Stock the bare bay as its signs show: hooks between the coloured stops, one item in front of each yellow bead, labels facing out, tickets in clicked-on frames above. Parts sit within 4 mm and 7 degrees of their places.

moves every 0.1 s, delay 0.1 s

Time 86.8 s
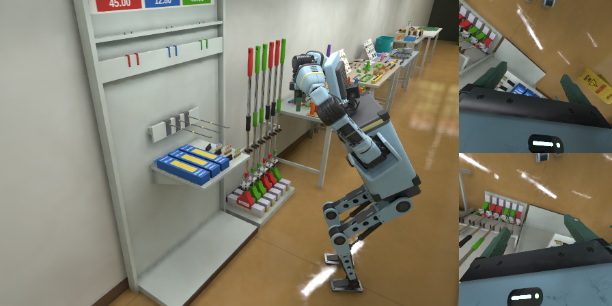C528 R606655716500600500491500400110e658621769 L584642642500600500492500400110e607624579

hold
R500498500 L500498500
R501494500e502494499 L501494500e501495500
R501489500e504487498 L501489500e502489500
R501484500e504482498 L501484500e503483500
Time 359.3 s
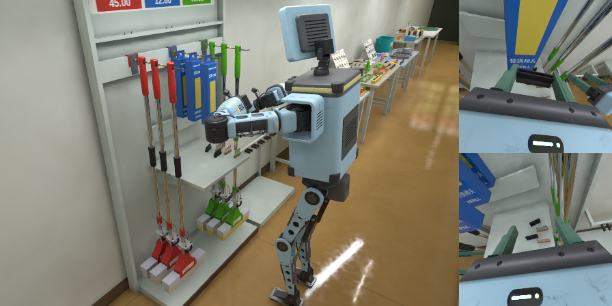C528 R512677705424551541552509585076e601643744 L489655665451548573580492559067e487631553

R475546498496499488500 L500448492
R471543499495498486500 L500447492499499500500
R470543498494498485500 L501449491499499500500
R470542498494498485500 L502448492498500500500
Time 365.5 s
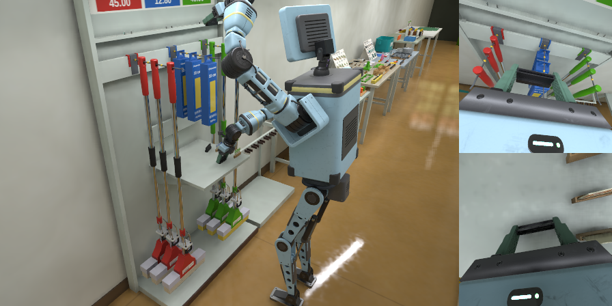C528 R489740680469593521557500582068e571663701 L476543649431550552560500580067e507571568

hold
hold
R500497500
R500493500
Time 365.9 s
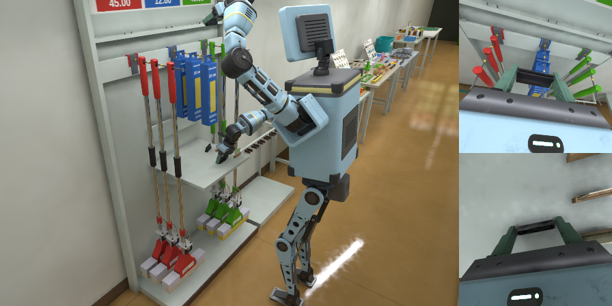C528 R489740680469593521557500582080e571664701 L476543649431550552560500580067e507571568

R501487501
R501480501501501500500
R505476501502503501496
R511477502503506502500
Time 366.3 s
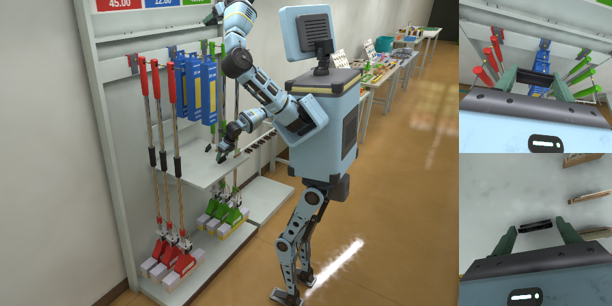C528 R489734680469593522558500582080e571661704 L476543649431550552560500580067e507571568

R516480504505509503500
R521483505508512504500e502492511
R520487505509511505500
R514492504509508507500
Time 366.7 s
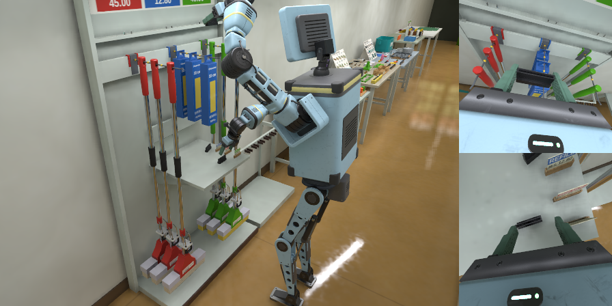C528 R496725682468589533568497573076e572658710 L476543649431550552560500580067e507571568

R505497501509503509500
R497502499509498510500
R492505497509494511500
R489506496509493512500
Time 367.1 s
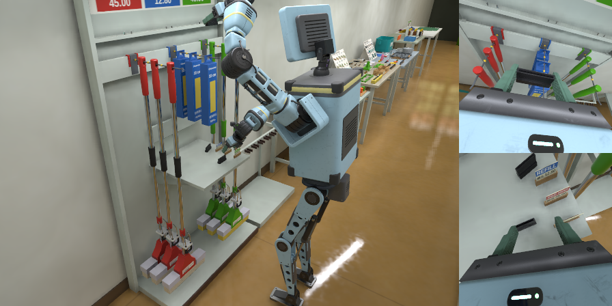C528 R499723683459579546572497569076e573658711 L476543649431550552560500580067e507571568

R489506496510493513500
R489505497510493513500
R489505496509493512500
R490505496509493512500
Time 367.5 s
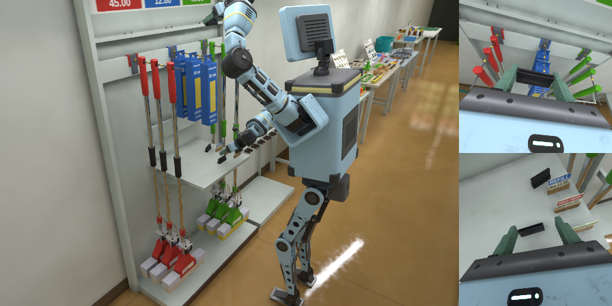C528 R494726681440562551565499576076e573661707 L476543649431550552560500580067e507571568

R492504496507494510500
R495502498505496507500
R497501499503498504500
hold
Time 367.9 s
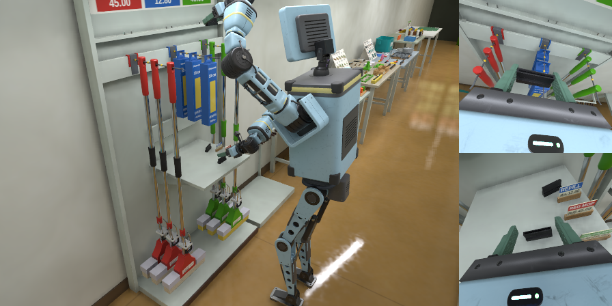C528 R490727679428547551558500582076e573664704 L476543649431550552560500580067e507571568

hold
hold
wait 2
R497504502
R495509503500499500500
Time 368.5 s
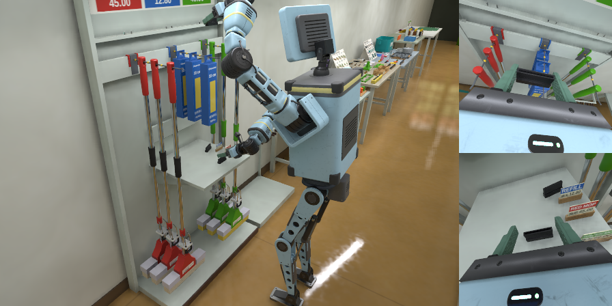C528 R490728679427545551557500582076e573665704 L476543649431550552560500580067e507571568

R494514504
R494516504
R496517502
R499515500
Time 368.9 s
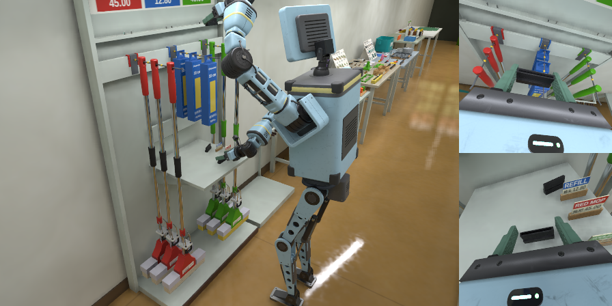C528 R488733681427545551557500582076e573667701 L476543649431550552560500580067e507571568

R500511500
R500507500500500500460
R500504500500500500460
R500502499500500500460
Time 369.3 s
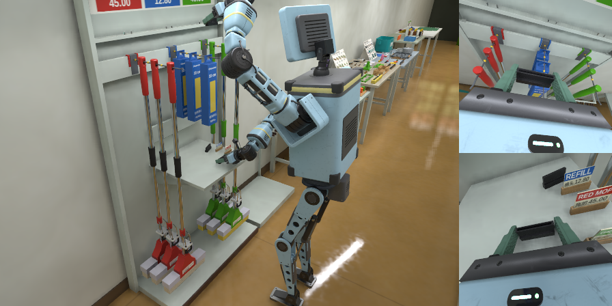C528 R487738681427545551557500582073e574670698 L476543649431550552560500580067e507571568

R500502500500500499490
R501502500500500499490
R501502500500500500490
hold
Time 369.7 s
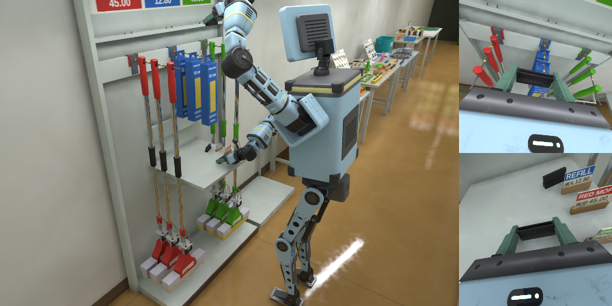C528 R487738681427545551557500582067e574670698 L476543649431550552560500580067e507571568

hold
hold
R500498500
R500492500
R500482501
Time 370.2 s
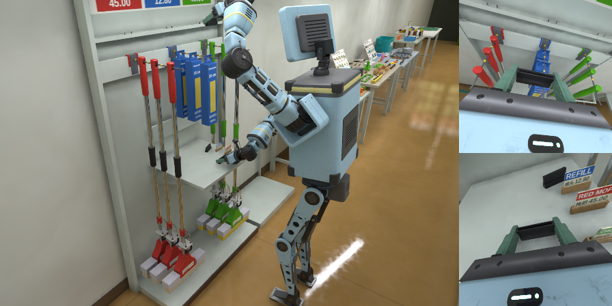C528 R487738681427545551557500582067e574670698 L476543649431550552560500580067e507571568

R502475503e497483515
R506473510501498501500e500480525
R510471519501496503500e506479535
R516470527501495504500
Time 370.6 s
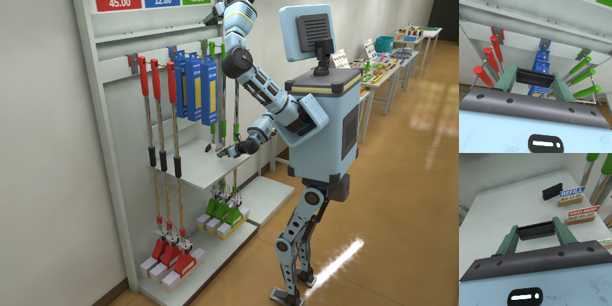C528 R489727684425544549555500584067e573664705 L476543648431550552560500580067e507571568

R519466532501495504500
R523465529502496502500
R525464523502498499500
R527461517502501497500
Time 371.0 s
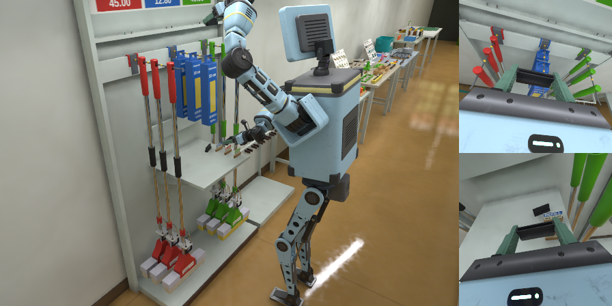C528 R498712696420540545549500587067e581653724 L476543649431550552560500580067e507571568

R528459513503503495500e513468522
R528458511503503493500e511466518
R526458510502503493500e512467517
R522456508502502494500
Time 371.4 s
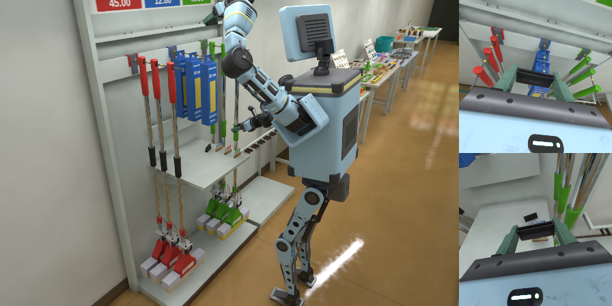C528 R510694702425545549551493585067e587640735 L476543649431550552560500580067e507571568

R517452506502501496500
R512450504501501497500
R509449502500500497500
R508448502
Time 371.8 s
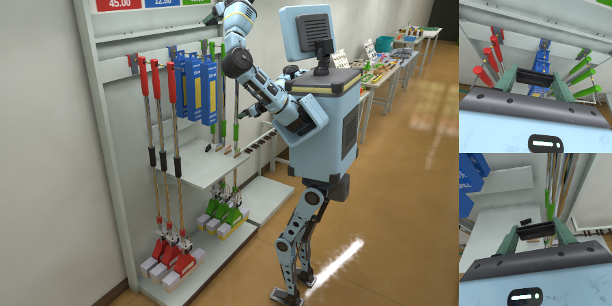C528 R517673705428548551552489585067e593626741 L476543649431550552560500580067e507571568

R507448502501499498500
R507448502501499498500
R508447502500500498500e515465501
R508448501500500498500
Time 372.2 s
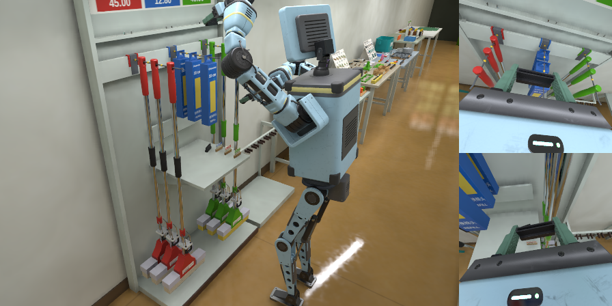C528 R520653705429550550551487585067e599612743 L476543649431550552560500580067e507571568

R508447502501499498500
R508448502500499498500
R508447502500499498500
R508448502
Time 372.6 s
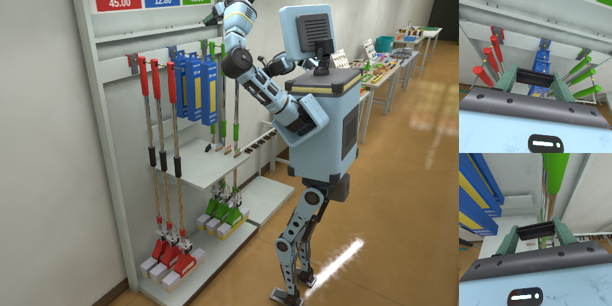C528 R524627706430552549549485586067e606599743 L476543649431550552560500580067e507571568

R507448502501500498500
R507448502501499498500
R508447502500499498500
R508447503
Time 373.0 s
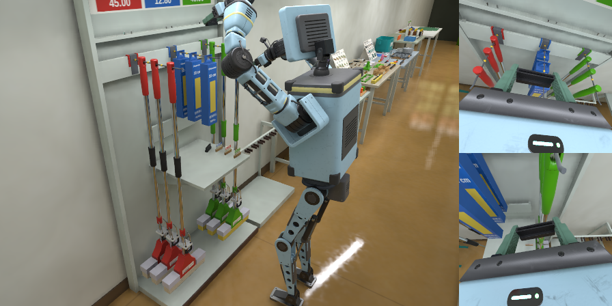C528 R527604707431554549548482586067e611589741 L476543649431550552560500580067e507571568

R507448503500500499500e510478490
R505449507500500500500e509480490
R503450511499500502500e509484492
R501452516497500504500
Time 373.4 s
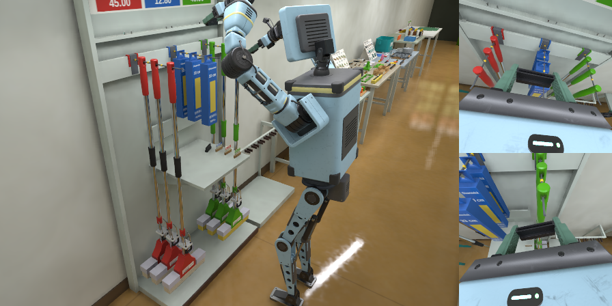C528 R530582710432555548548483586067e616580737 L476543649431550552560500580067e507571568

R499451521496501505500
R498452523496501506500
R497453523496501506500
R497453522496501506500
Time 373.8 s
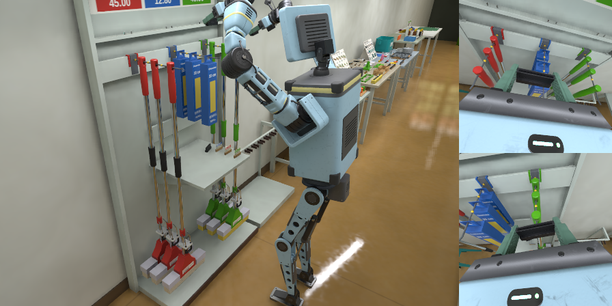C528 R529561719429553546549492587067e618575734 L476543649431550552560500580067e507571568

R497457520497501506500
R498468516498501505500
R499479511498501503500
R499490505
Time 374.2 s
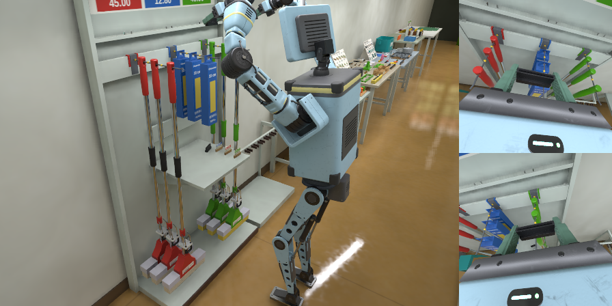C528 R528544727426550544551499586067e617571730 L476543649431550552560500580067e507571568

R500497501
hold
hold
hold
B505504500
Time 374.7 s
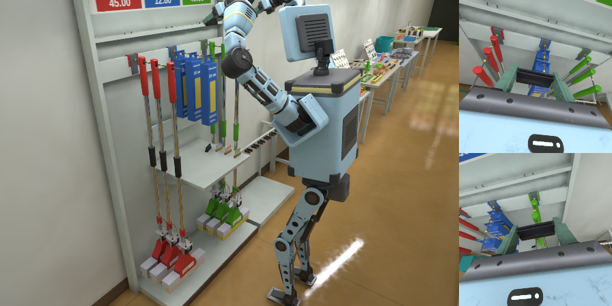C528 R528543727425550544551500586067e616571729 L476543649431550552560500580067e507571568

B514510499
B524517498
B533524498
B539529498
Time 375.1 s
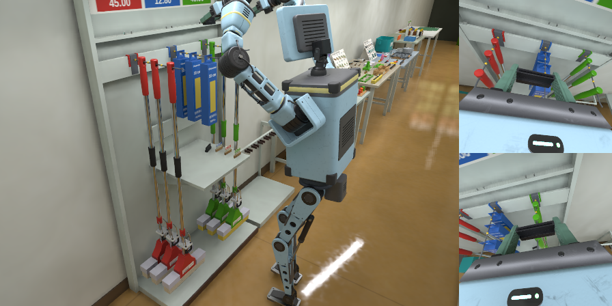C528 R524542727425549544551500586067e610571729 L471542649431550552560500580067e500571568

B543531497
B546533497
B545532497
B541529497
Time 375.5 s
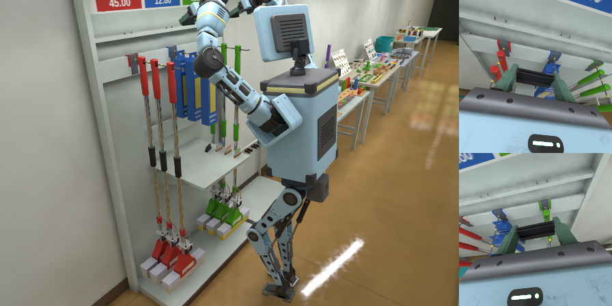C528 R500543727426550545552500585067e588571728 L447543649431550553561500579067e477571568

B536526498
B528521498
B519514499
B510507499
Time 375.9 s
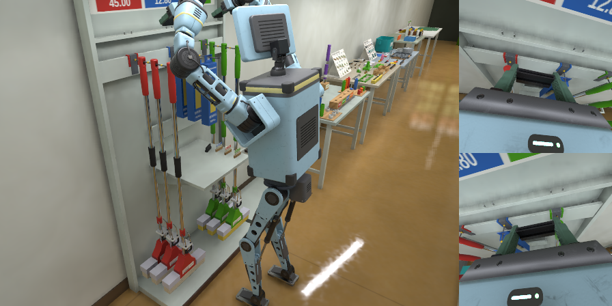C528 R479543727427550545553500585067e569571728 L426543650432550553562500579067e457571569

hold
hold
hold
hold
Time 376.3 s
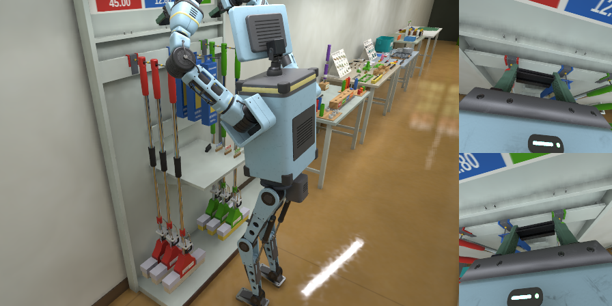C528 R478543727426550546553500585067e566571728 L424543650432550553562500579067e453571569

hold
hold
hold
hold
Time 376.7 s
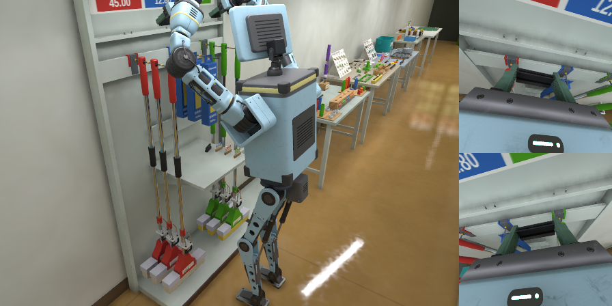C528 R478543727426550546553500585067e566571728 L424543650432550553562500579067e453571569

hold
R499500501 L499500500
R497501507 L492501500
R495503514500501500500 L485502500501499500500
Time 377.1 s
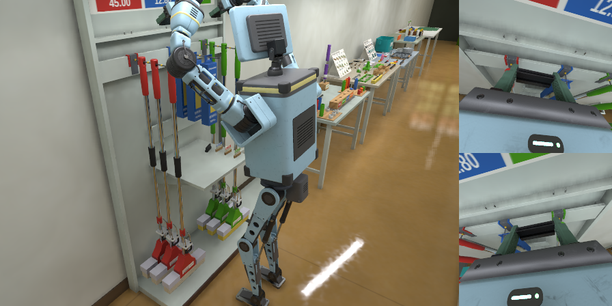C528 R478543727426550546553500585067e566571728 L424543650432550553562500579067e453571569

R490506527501502501500 L472504500501499501500
R486507537502502502500 L461506500501498502500
R484508543501502502500 L454507500502498502500
R483508545501502502500 L453506500502498502500
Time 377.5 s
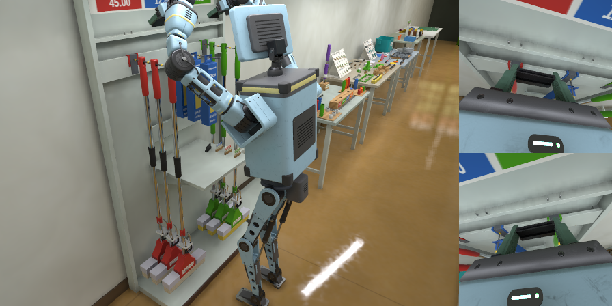C528 R474545738427549548554500584067e565574730 L413544650430549553560500580067e451574569

R484508543502502502500 L454506500502498502500
R486507538502502501500 L458506500502498502500
R491505527501502501500 L469504500501498501500
R495502515 L480502500
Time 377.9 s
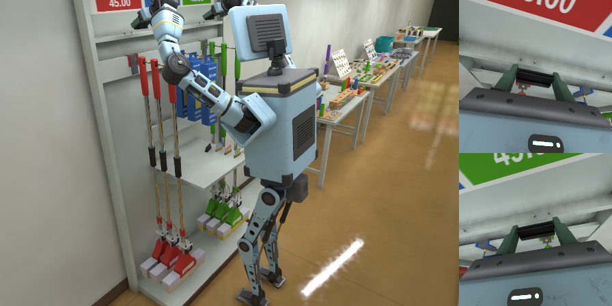C528 R467549756427546550557499582067e561578732 L393547650428546552558499581067e448579571

R498501507 L492500499501499501500
hold
R500500500 L500501500500500500500
hold
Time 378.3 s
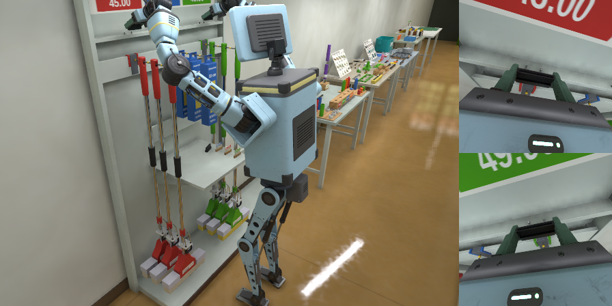C528 R466549761427546551557500582067e560579732 L388548649427545551557499582067e447579572

hold
hold
hold
hold
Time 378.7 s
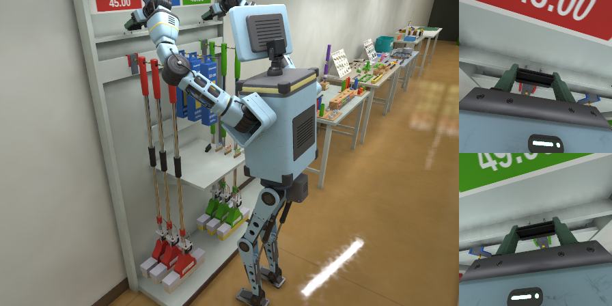C528 R465549761427546551557499582067e560579732 L388548650427545551557499582067e447579573

hold
R496500503 L496500503
R491501507 L491501506
R485502510 L485502510
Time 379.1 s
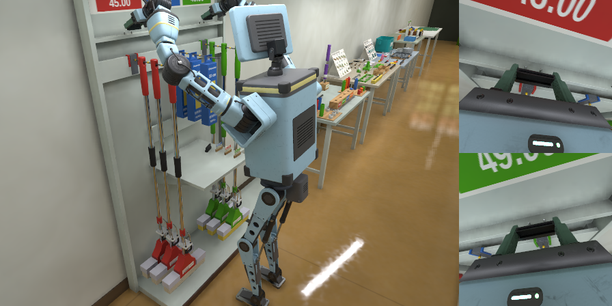C528 R465549762427546551557499582067e560579732 L387548650427545551557499582067e448579573

R482502512 L481503512
R482502512501501500500 L482503512499499500500
R485503510 L485502510
R492504506 L492502506
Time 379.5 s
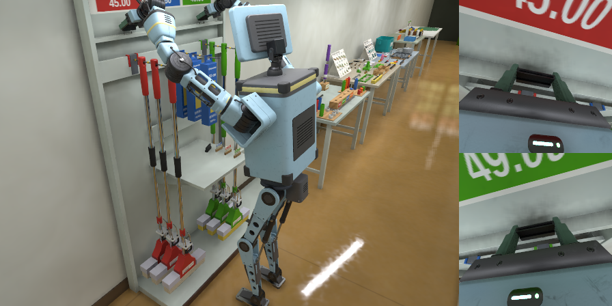C528 R457550766428546552558499582067e553578728 L379549655427546550557500582067e449579581

R497505502 L497505502
R499505501 L499505500
R500505500 L499505500
R500504500e505500503 L500505500
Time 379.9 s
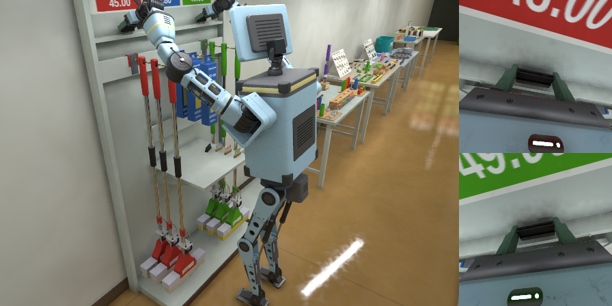C528 R456552768428545552558499581067e551579728 L378551656426545550556500583067e449579583

R500504500 L501504500e499500493
Le500499496
hold
hold
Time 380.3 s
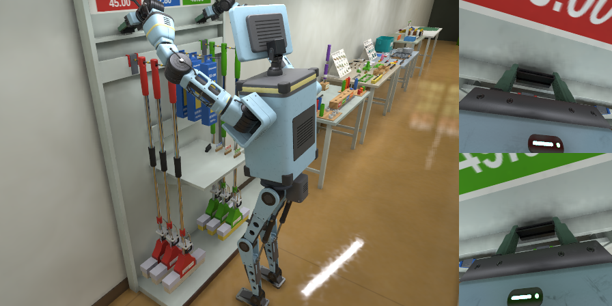C528 R456553768428545552558499581067e553579729 L378552656426545550556500583067e448580581

hold
hold
hold
R500502500 L500502500
R501504500 L500504500
